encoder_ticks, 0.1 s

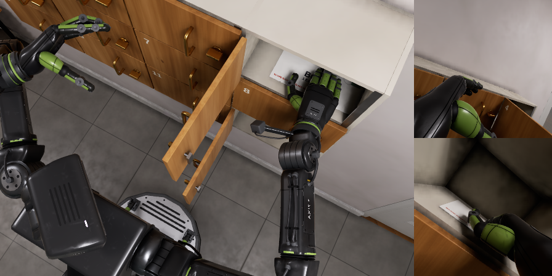R joints -11 126 25 103 84 -29 46, 560 -334 1314, 55 4 -83, 83 6 55, 14, tips 69 80 80, 21 108 123, 4 110 125, -12 107 121, -29 104 102. L joints 107 37 -25 120 72 -84 107, 320 70 1533, 30 -92 -25, -89 -17 -42, 96, tips 15 12 123, 21 -106 124, 4 -106 125, -13 -107 122, -28 -104 102. Torso joints 454. Camera 112 -298 2163, 26 15 -95, 48 -88 -1
1919,3476,2335,3216,3003,1714,2569,14,69,80,80,21,108,123,4,110,125,-12,107,121,-29,104,102,3269,2471,1764,3415,2865,1091,3262,96,15,12,123,21,-106,124,4,-106,125,-13,-107,122,-28,-104,102,454

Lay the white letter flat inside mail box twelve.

1912,3479,2334,3214,3018,1710,2558,0,69,80,80,21,99,126,6,96,128,-12,105,121,-28,104,102,3269,2471,1763,3414,2864,1091,3262,96,15,12,123,21,-106,124,4,-106,125,-13,-107,122,-28,-104,102,454
